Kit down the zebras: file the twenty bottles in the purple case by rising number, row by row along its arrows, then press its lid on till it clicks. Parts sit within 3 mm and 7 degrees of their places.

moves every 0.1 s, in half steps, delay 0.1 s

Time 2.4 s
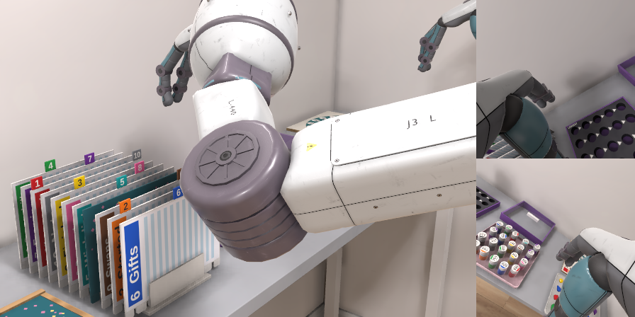C519 R617569596500600500419500558119t521486652i530630654m506630655e697429535 L486570532500600500581500442119t522514652i530370654m506370654e502565411

hold
Ri499500500m500498500
Ri497500500m500476498
Ri494500500m501446482
Ri493500499m502433454
Rm502450448
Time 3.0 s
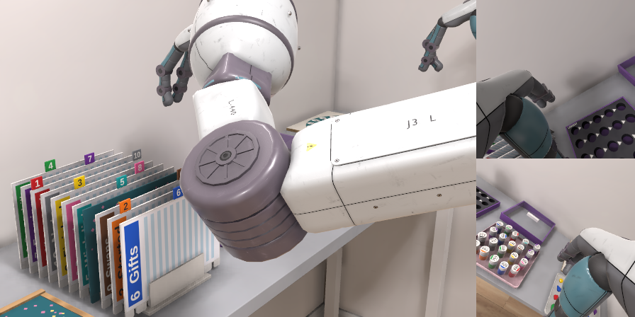C519 R617569596500600500419500558103t521486652i526629653m506590645e697429535 L486570532500600500581500442119t522514652i530370654m506370654e502565411

Rm502478462
hold
Rm501498492
Ri499499500m500499494
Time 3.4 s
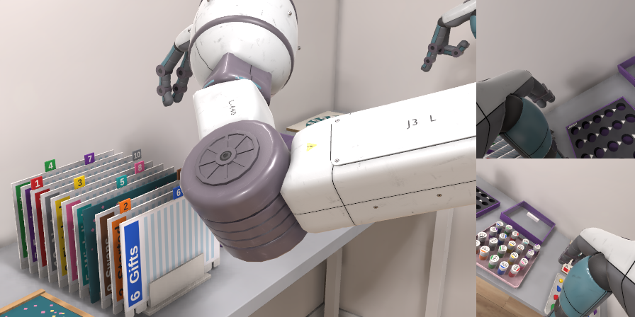C519 R617569596500600500419500558084t521486652i522625654m508555598e697429535 L486570532500600500581500442119t522514652i530370654m506370654e502565411

R486502508500492500500t500503501i499496500 L496472495
R463504524500480500500t500507501i500493500e454506522 L492428488
R446508535500470500500t500510501i500493499e439514535 L487394483
R441514539500468500500t500511501i500493499e442522543 L484388482
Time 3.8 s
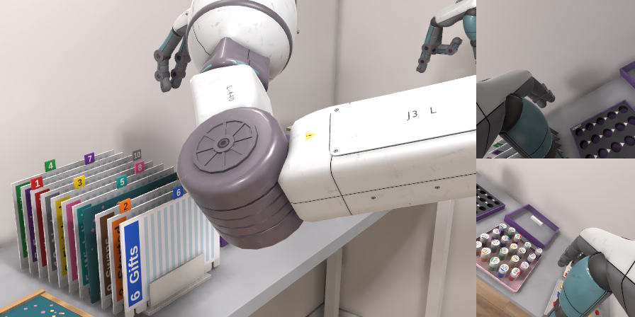C519 R612569599500600500414500550074t522491653i521617656m508554593e692429536 L485561530500600500581501442119t522514652i530370654m506370654e501562412

R443518538500468500500t500510500i500493499e456532549 L484390482
R444518536500468500500t500511500i500492500e472542552 L486388481
R446520535501468502500t500511500i500490500e483550555 L488388481
R444522538501468502500t500511500i500489500e488558558 L488388481e485414498
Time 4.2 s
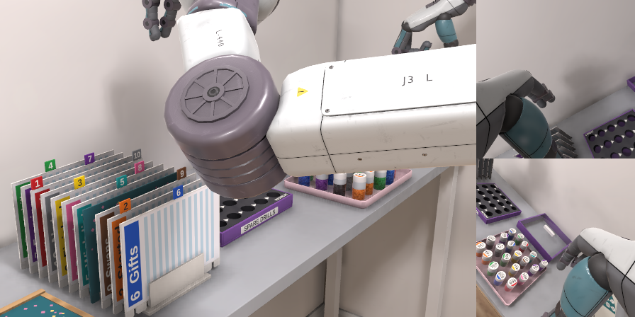C519 R600573606501600500404501528056t522505653i522608655m508554593e681435546 L482537526500600500581500442119t522514652i530370654m506370654e498548414

R443524538501468502500t500511500i500489500e491564561 L485388479e480384477
R444526536501470502500t500510500i500489500e491568561 L485388479e483376472
R460518527501478502500t500510500i501490500e495554545 L485388479e492382473
R483510511t500509500i500495500e501528523 L487390479e499396482
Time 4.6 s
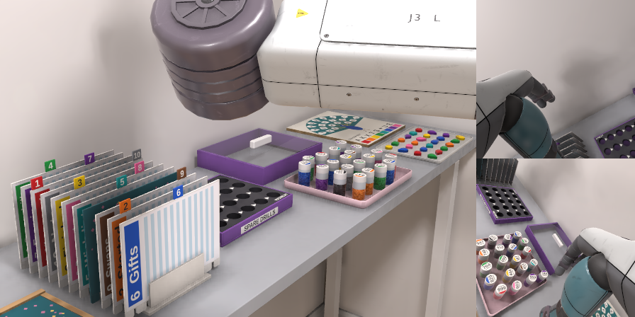C519 R589577613500600500400500508039t522516653i522596655m508554593e677448558 L480517522500600500581500442119t522514652i530370654m506370654e495526411

R496500501501498502500t500499500i500499500e506508507 L491414484e502424487
Rt500507499i501490499m500500498e505504503 L497458490
Rt500500499i500498500m500501500
Rt500504500
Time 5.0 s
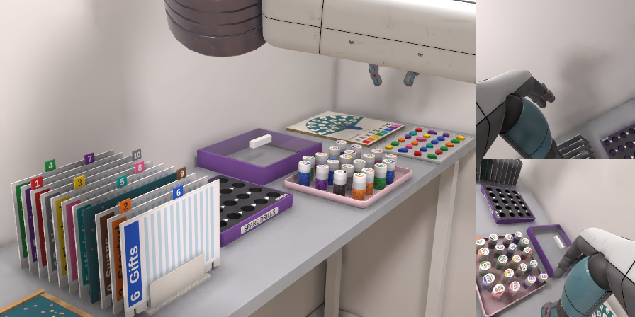C519 R587578615500600500400500503027t522523653i523587654m508554592e677451561 L478500519500600500581500442119t522514652i530370654m506370654e495510409

R497500503t500504500i500497500m500500501
Rt501515498i502486497m500500497
Rt500501500i500501500m500500501
R502496499t499498501m500500501
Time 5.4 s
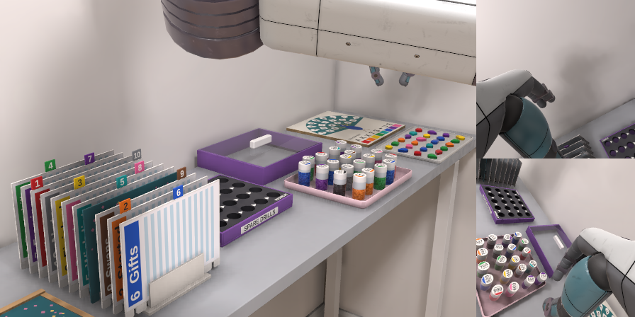C519 R587578615500600500400500504019t522529653i523583654m508554592e677451561 L477500519500600500581500442119t522514652i530370654m506370654e495511409

R500498500t499494501
hold
hold
hold
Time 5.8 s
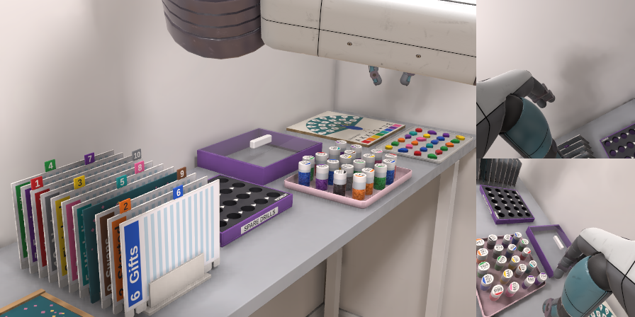C519 R587578615500600500400500504024t521527653i523588655m508554593e677451561 L478500519500600500581500442119t522514652i530370654m506370654e495511409

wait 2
R503498503
R504496505501502502500
R507494508501502504500 L500500500
R509492510503504503500
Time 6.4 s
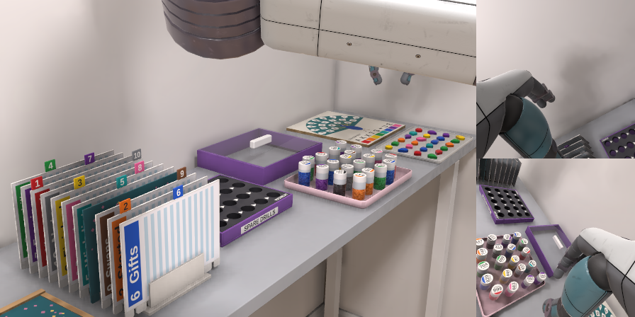C519 R587578616499600500400499504024t521527653i523588655m508554593e678451561 L478500519500600500581500442119t522514652i530370654m506370654e495511409

R512488513504504505500
R515488514504504505500
R517488516504506507500
R518486518504506507500
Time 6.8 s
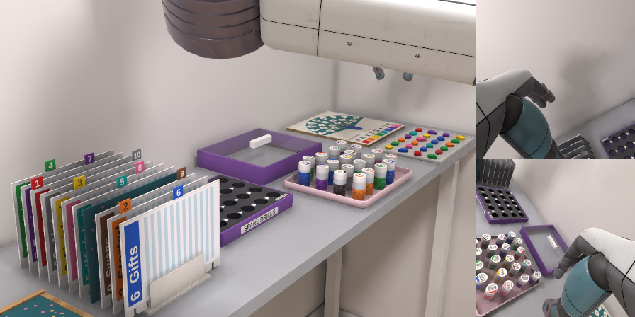C519 R590576618496600502400496507024t521527653i523588655m508554593e683452561 L478500519500600500581500442119t522514652i530370654m506370654e495511409

R520484519505506509500
R521484521505508509500
R523486520505510509500
R523484520505508511500
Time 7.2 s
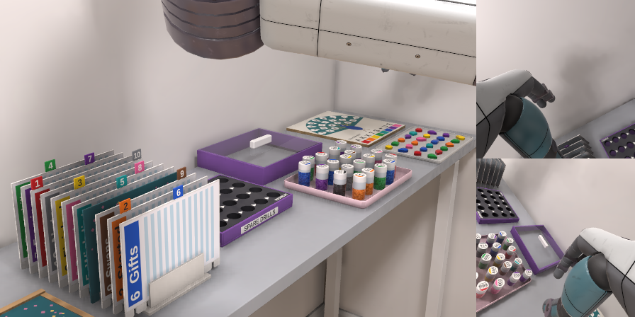C519 R593572622490599506401489512024t521527653i523588655m508554593e692453560 L478500519500600500581500442119t522514652i530370654m506370654e495511409

R525484520507508510500
R525486522505510511500
R525486520506510513500
R525490520506510513500
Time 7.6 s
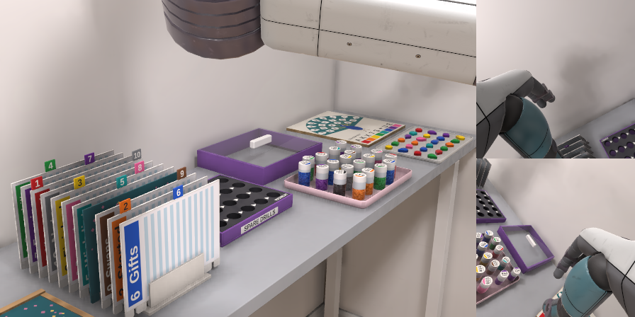C519 R598569627483598511403481518024t521527653i523588655m508554593e704456560 L478500519500600500581500442119t522514652i530370654m506370654e495511409

R522492518506512513500
R519494515506512513500
R516494512504510513500
R516496510504510513500
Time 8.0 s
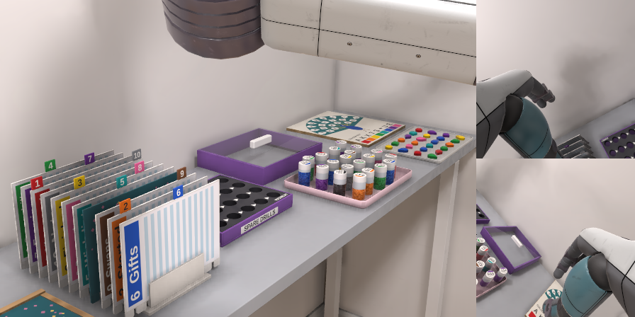C519 R603567631475595517407471524024t521527653i523588655m508554593e717464559 L478500519500600500581500442119t522514652i530370654m506370654e495511409

R511498509504510513500
R506502507504510513500
R501502504502510514500
R496504501502510514500
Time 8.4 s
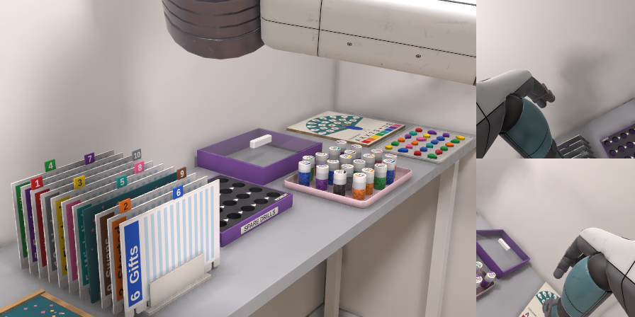C519 R605566633468592521412463529024t521527653i523588655m508554593e728474559 L478500519500600500581500442119t522514652i530370654m506370654e495511409

R494506500502510514500
R492508500502510512500
R492510500501510510500
R495516504498512509500e525564505
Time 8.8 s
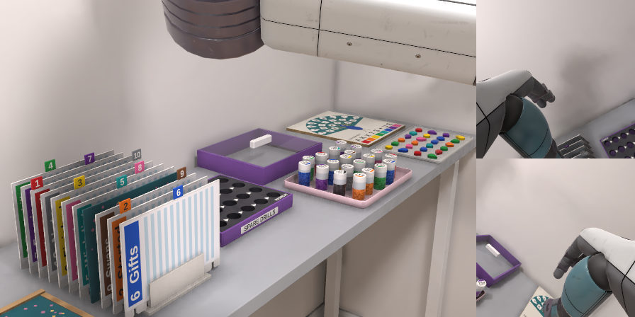C519 R603568633460588525419453536024t521527653i523588655m508554593e737487560 L478500519500600500581500442119t522514652i530370654m506370654e495511409

R498524507497514505500e521566506
R500532506494514502500e516560506
R501536502491512498500e511558507
R496540495491510497500e505558509
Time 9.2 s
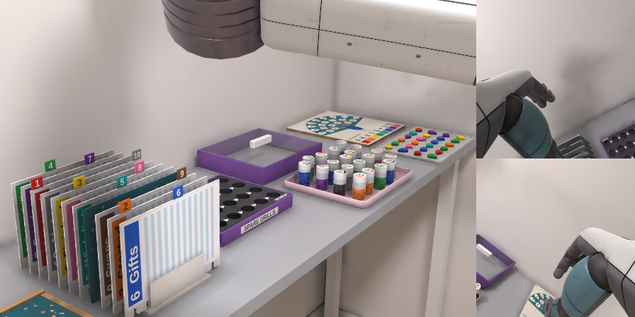C519 R603571634459587527424451543024t521527653i523588655m508554593e741500561 L478500519500600500581500442119t522514652i530370654m506370654e495511409

R490540488490508495500e499556511
R489542483489506491500e493552512
R487534485489504491500e495546510
R489528491492502488500e489542512
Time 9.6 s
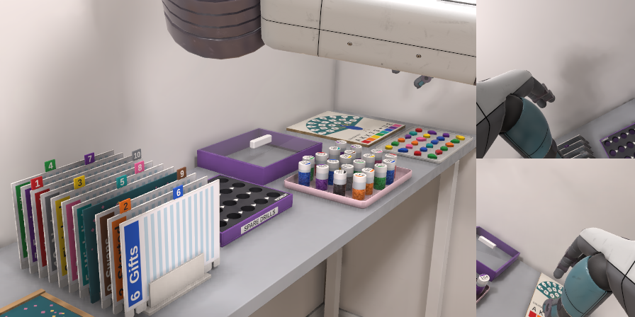C519 R601581632464591522426458552024t521527653i523588655m508554593e741511563 L478500519500600500581500442119t522514652i530370654m506370654e495511409

R493524498494500487500e487538512
R493514504496498487500e486528510
R495510506498496486500e485524513
R495512504497494484500e484524511
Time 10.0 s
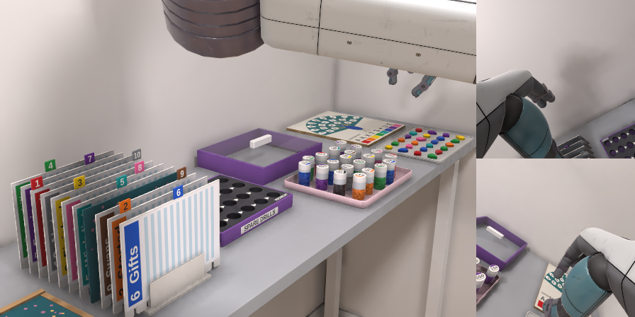C519 R599586631472594518423467554024t521527653i523588655m508554593e739519565 L478500519500600500581500442119t522514652i530370654m506370654e495510409

R492504502496494487500e481522512
R491508497496492487500
R488502493496488487500
R486500488496486487500
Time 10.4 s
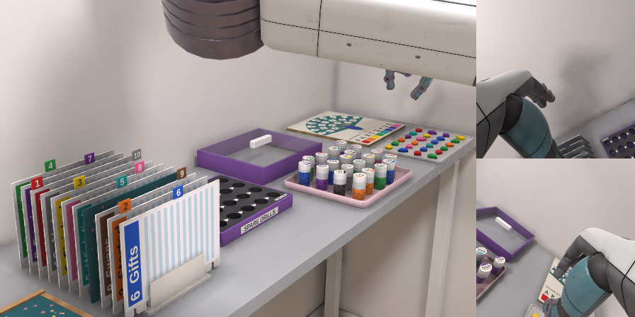C519 R599588631481597514417476551024t521527653i523588655m508554593e736524567 L478500519500600500581500442119t522514652i530370654m506370654e495511409

R485498486494486487500
R483496486495486489500e477510513 Le498500501
R483492484495484491500e479506515
R482490482497482490500e477502515
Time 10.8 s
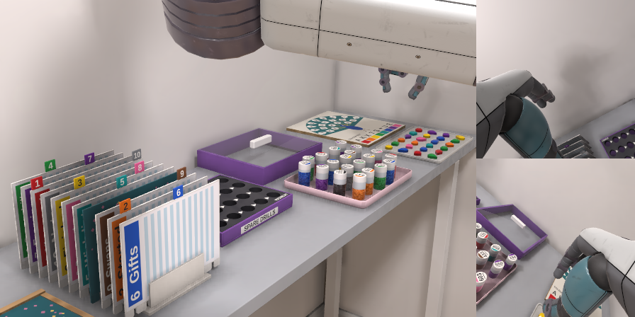C519 R596588628488599509411486543024t521527653i523588655m508554593e731527570 L478500519500600500581500442119t522514652i530370654m506370654e495511409

R484494480495480491500
R484486482496482493500
R487490479496482493500
R486486481496484493500
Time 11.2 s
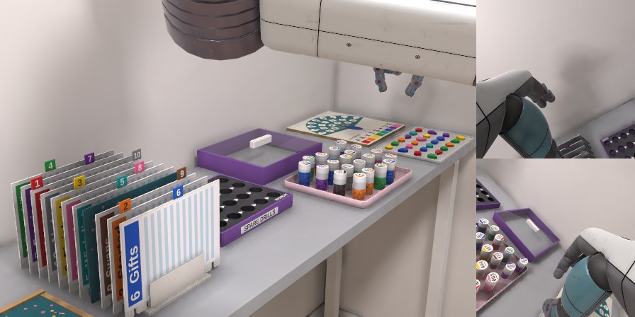C519 R592586624493600505405492531024t521527653i523588655m508554593e727528572 L478500519500600500581500442119t522514652i530370654m506370654e495511409

R487484483496484495500e482498510
R487484483496484495500e482494510
R489486483499484496500e485496507
R489488484499486496500e487500506
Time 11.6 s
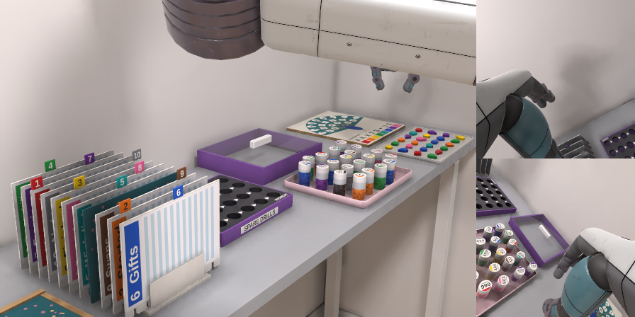C519 R590583620497600503402496521024t521527653i523588655m508554593e723528574 L478500519500600500581500442119t522514652i530370654m506370654e495511409

R492486488497488497500e489498505
R492488488497488497500e487498506
R493488490498490499500e489496505
R493490492498492499500e489494505
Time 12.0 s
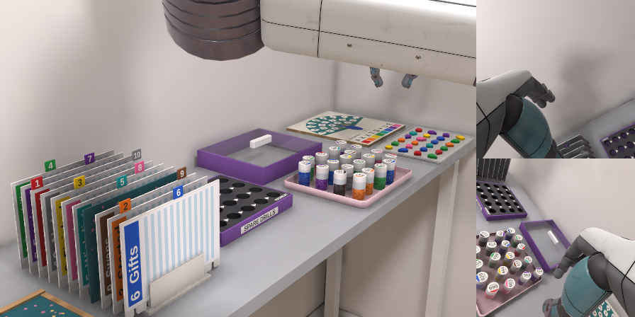C519 R588580617499600501400499510024t521527653i523588655m508554593e720528576 L478500519500600500581500442119t522514652i530370654m506370654e495511409

R496494493499494498500
R496494495500494500500
R499496496500496500500
hold
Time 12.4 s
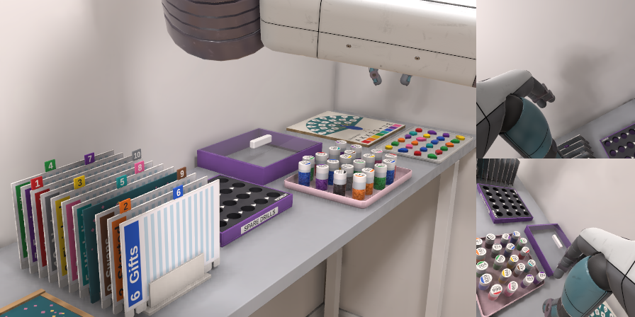C519 R587578615500600500400500504024t521527653i523588655m508554593e718527576 L478500519500600500581500442119t522514652i530370654m506370654e495511409

hold
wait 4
R502502499
hold
hold
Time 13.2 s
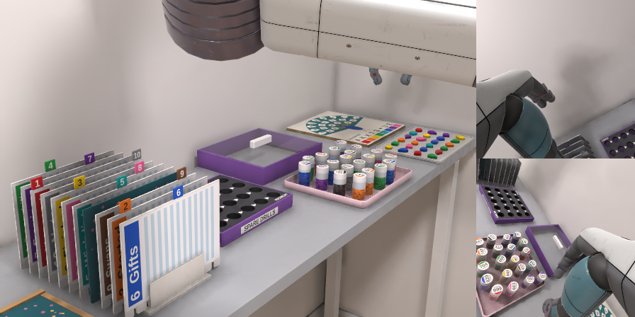C519 R587578615500600500400500504024t521527653i523588655m508554593e718527576 L478500519500600500581500442119t522514652i530370654m506370654e495511409

hold
R475512514500486500500
R456522526500476500500
R463522522500482500500
R484510511
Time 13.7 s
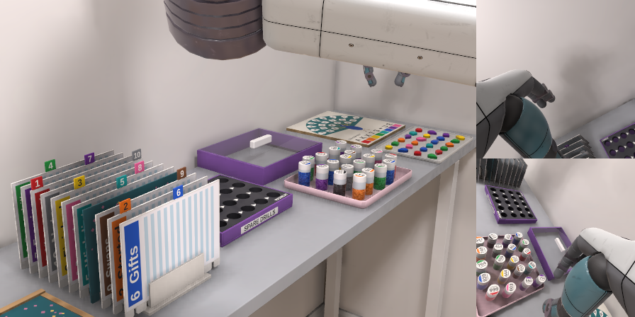C519 R583580617500600500400500495024t521527653i523588655m508554593e712528579 L478500519500600500581500442119t522514652i530370654m506370654e495511409

R501500502500498500500
hold
hold
R475536499500508500500
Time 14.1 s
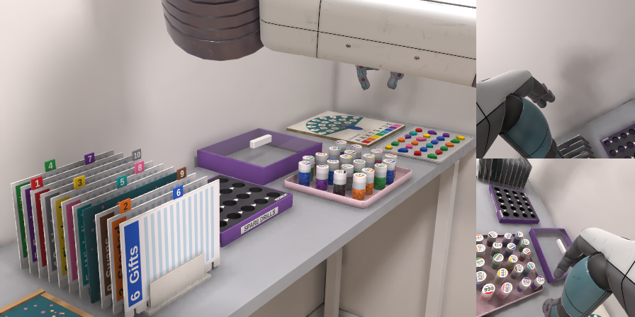C519 R581582619500600500400500491024t521527653i523588655m508554593e710529580 L478500519500600500581500442119t522514652i530370654m506370654e495511409

R448572499500514500500
R436590496500516500500
R437586498500516500500
R441586497500516500500e447520512
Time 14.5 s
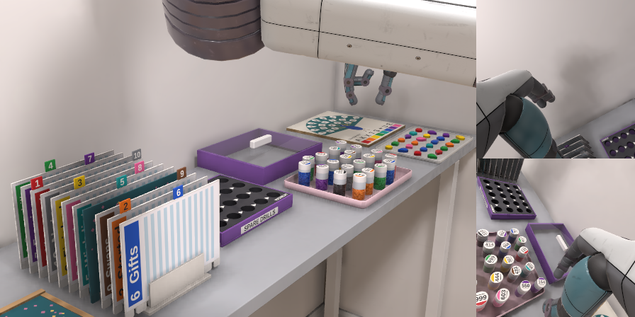C519 R573593619500600500400500499024t521527653i523588655m508554593e704533581 L477500519500600500581500442119t522514652i530370654m506370654e495511409

R445580498502514501500e450520509
R464550498502510501500
R485520498
hold
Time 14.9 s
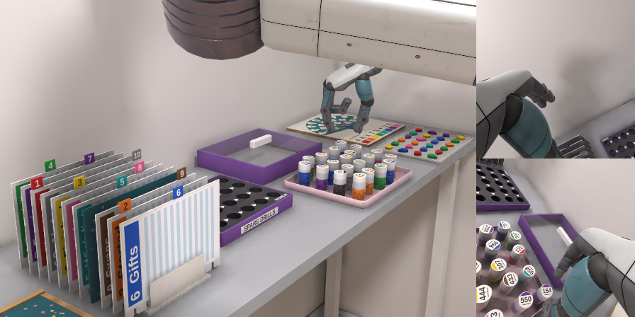C519 R562608618500600500400500509024t521527653i523588655m508554593e694537583 L478500519500600500581500442119t522514652i530370654m506370654e495511409

R502500499
hold
hold
R498520501t500504500i500497500
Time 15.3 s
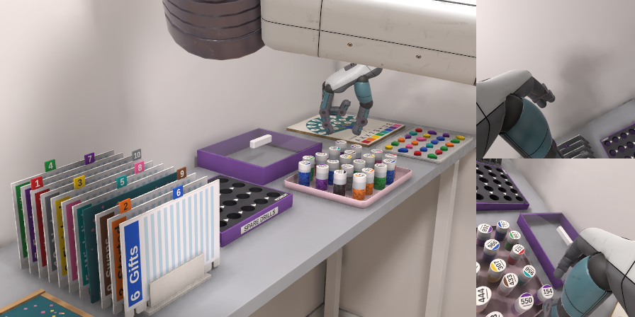C519 R562609618500600500400500509024t521527653i523588655m508554593e694537583 L478500519500600500581500442119t522514652i530370654m506370654e495511409

R498540499t500505500i500495500
R498546499t500505500
R500536500t500504500i500495500
R500520500t500504500i501495500
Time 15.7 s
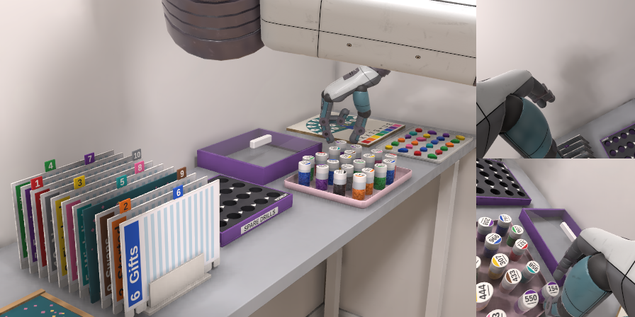C519 R562615618500600500400500509017t521532653i523585655m508554593e693539583 L478500519500600500581500442119t522514652i530370654m506370654e495511409

Ri501495500
Rt500503500i501495500
Rt500504500i500495500
Rt500502499i500497499
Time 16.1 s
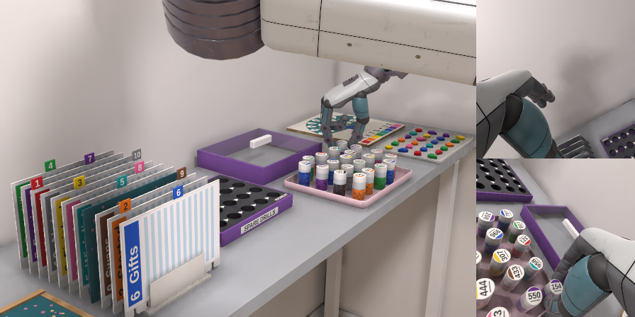C519 R562618618500600500400500509012t522535653i524580655m508554593e693540583 L478500519500600500581500442119t522514652i530370654m506370654e495511409

Rt501509497i501491497m500500497
R500496500t501515496i502485495m500499496
R500478500t501517495i502485495
R500454500i502485495m500500496
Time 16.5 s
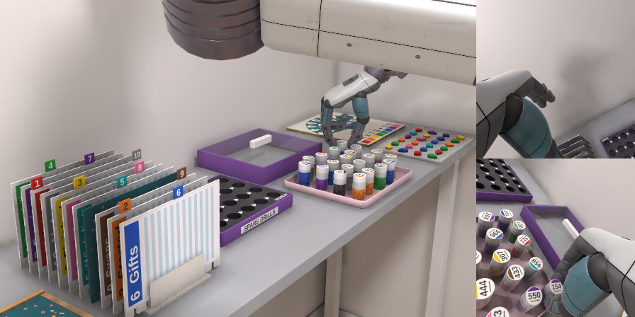C519 R562617618500600500400500509009t522536653i523578654m509554591e693540583 L478500519500600500581500442119t522514652i530370654m506370654e495511409

R500432500i503484495m500500496
R494424495m500500496e503470503
R472436477t502516496m500500496e485480505
R445458456e464490507
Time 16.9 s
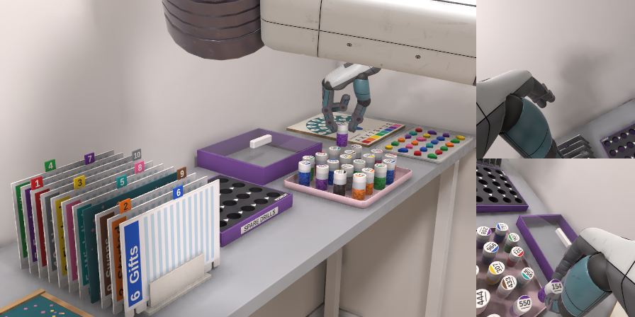C519 R561605618500600500400500509008t521537652i524578654m509554586e694536583 L478500519500600500581500442119t522514652i530370654m506370654e495511409

R425482439i502484495m500500496
R417494431
R414500430m500500497
R414498430e428504505
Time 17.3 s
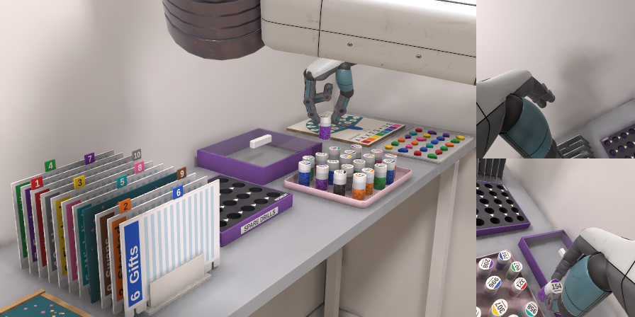C519 R550600608500600500400500509009t521537653i524578654m509554582e685536585 L478500519500600500581500442119t522514652i530370654m506370654e495511409

R414500430m500501498e428500503
R414498430e423502500
R414500430e422506496
R414500430e421506493
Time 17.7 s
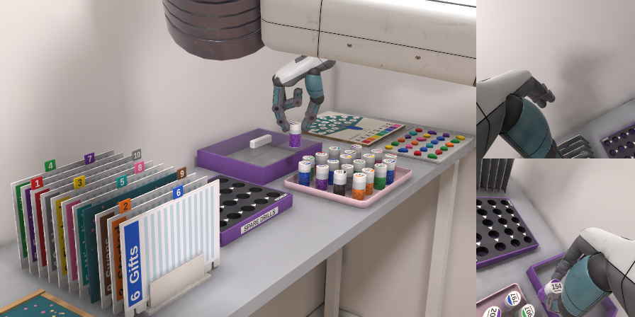C519 R529599592500600500400500509009t521537653i524578654m509555579e669537585 L478500519500600500581500442119t522514652i530370654m506370654e495511409

R416502427e416506490
R416500427e417506487
R416500429e416506484
R415498432e415504480
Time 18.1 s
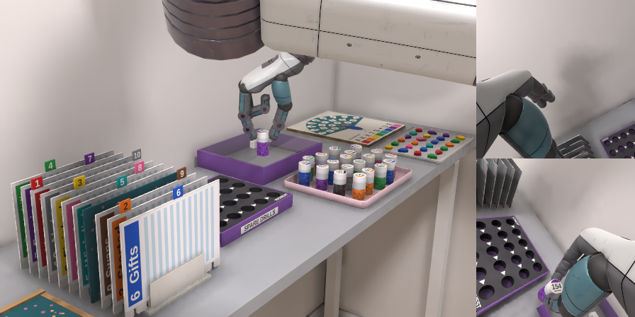C519 R511600577501600500400501509009t521537653i524578654m509555579e651538583 L478500519500600500581500442119t522514652i530370654m506370654e495511409

R414498430e415504475
R414500430e414504471
R414500430e413504468
R416500429e409504462
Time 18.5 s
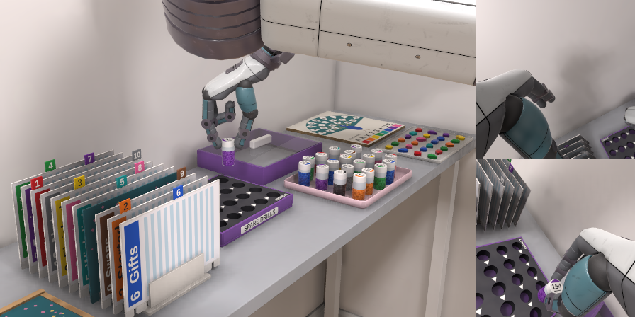C519 R493599562501600500400501509009t521537653i524578654m509555579e632539578 L478500519500600500581500442119t522514652i530370654m506370654e495511409

R416500429e415504459
R417500431e415502454
R422514434e421508453
R433528443e432514456
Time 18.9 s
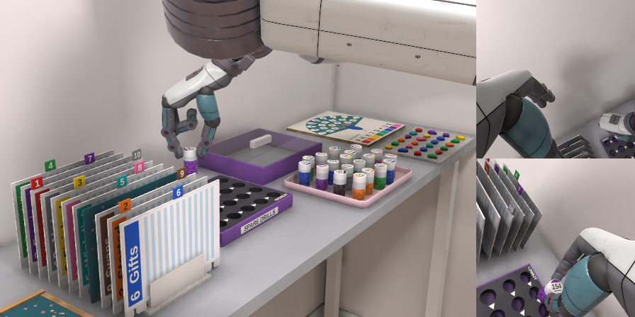C519 R475600547501600500400501509009t521537653i524578654m509555579e613539569 L478500519500600500581500442119t522514652i530370654m506370654e495511409

R459550466e462522470
R487558491
R501542504
hold
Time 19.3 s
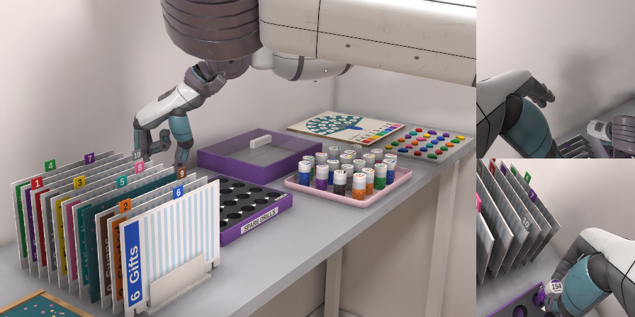C519 R465607539501600500400501509009t522537653i524578654m509555579e603543562 L477500519500600500581500442119t522514652i530370654m506370654e495511409

hold
hold
hold
hold
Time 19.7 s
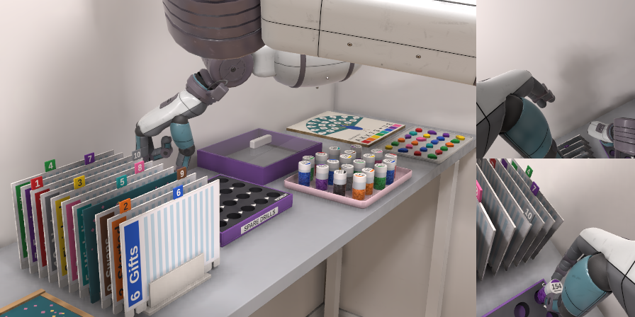C519 R466610540500600500400500509009t522537653i524578654m509555579e604545562 L478500519500600500581500442119t522514652i530370654m506370654e495511409

R502506499
R503512497
R503516495
R499514498
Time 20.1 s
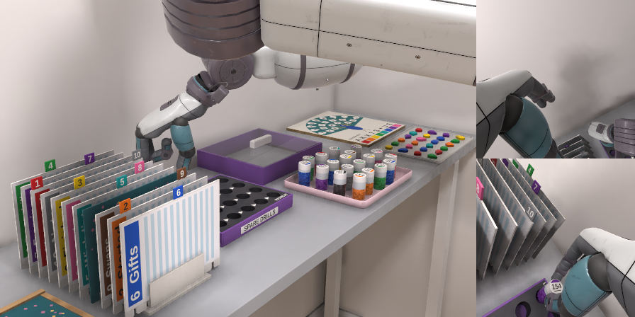C519 R466611539500600500400500509009t522537653i524578654m509555579e604545562 L478500519500600500581500442119t522514652i530370654m506370654e495511409

hold
R500504500
hold
hold
